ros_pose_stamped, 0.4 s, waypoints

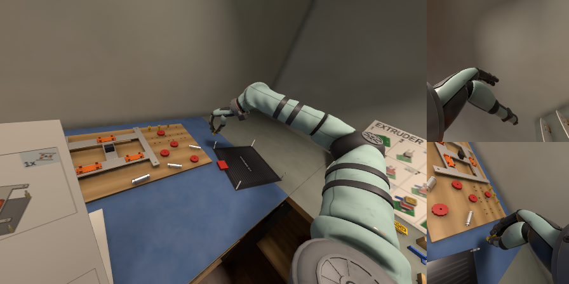R 580 -440 93, 1 0 -100, 93 37 0, 2, tips 13 31 105, 20 46 105, 6 46 106. L 555 429 356, 69 13 -71, -70 -12 -70, 79, tips 12 7 104, 18 -85 106, 3 -85 105. Base. Head -42 20. Camera 249 -63 378, 54 -63 -56, -63 -74 23
right_pose: {position: {x: 0.5805, y: -0.4404, z: 0.0934}, orientation: {x: 0.561, y: 0.828, z: 0.000, w: 0.003}}
right_gripper: {position: 0.0023}
right_thumb: {thumb_x: 0.0134, thumb_y: 0.0312, thumb_z: 0.1048}
right_index: {index_x: 0.0200, index_y: 0.0460, index_z: 0.1046}
right_middle: {middle_x: 0.0057, middle_y: 0.0463, middle_z: 0.1059}
left_pose: {position: {x: 0.5554, y: 0.4289, z: 0.3557}, orientation: {x: -0.710, y: 0.592, z: -0.241, w: 0.295}}
left_gripper: {position: 0.0793}
left_thumb: {thumb_x: 0.0124, thumb_y: 0.0066, thumb_z: 0.1044}
left_index: {index_x: 0.0178, index_y: -0.0851, index_z: 0.1056}
left_middle: {middle_x: 0.0035, middle_y: -0.0855, middle_z: 0.1053}
base: {forward: 0.0000, left: 0.0000, turn_left: 0.000}
head: {pan: -0.732, tilt: 0.349}

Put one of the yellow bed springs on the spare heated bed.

right_pose: {position: {x: 0.5650, y: -0.4462, z: 0.0794}, orientation: {x: 0.558, y: 0.830, z: -0.001, w: -0.004}}
right_gripper: {position: 0.0000}
right_thumb: {thumb_x: 0.0130, thumb_y: 0.0366, thumb_z: 0.1025}
right_index: {index_x: 0.0192, index_y: 0.0453, index_z: 0.1045}
right_middle: {middle_x: 0.0054, middle_y: 0.0427, middle_z: 0.1044}
left_pose: {position: {x: 0.5556, y: 0.4299, z: 0.3556}, orientation: {x: -0.709, y: 0.593, z: -0.242, w: 0.295}}
left_gripper: {position: 0.0787}
left_thumb: {thumb_x: 0.0124, thumb_y: 0.0067, thumb_z: 0.1046}
left_index: {index_x: 0.0177, index_y: -0.0847, index_z: 0.1054}
left_middle: {middle_x: 0.0035, middle_y: -0.0848, middle_z: 0.1055}
base: {forward: -0.0001, left: 0.0000, turn_left: 0.000}
